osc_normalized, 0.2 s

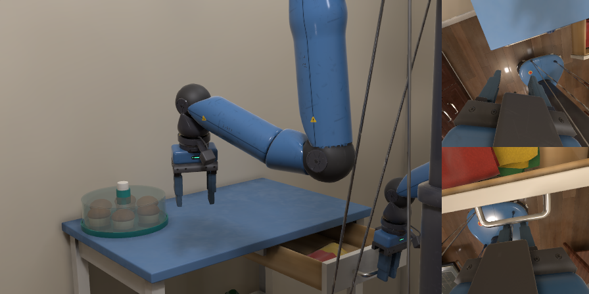R 233 -195 741, 15 0 -99, 6 -100 0, 21. L 358 290 1002, 16 -8 -98, -42 -91 0, 60. Base. Camera -824 1012 1401, 81 -55 -20, -56 -83 -3

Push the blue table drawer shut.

[0.112, 0.002, -0.003, 0.001, -0.041, 0.004, 0.54, 0.000, 0.000, 0.000, 0.000, 0.000, 0.000, -0.28, 0.000, 0.000, 0.000]
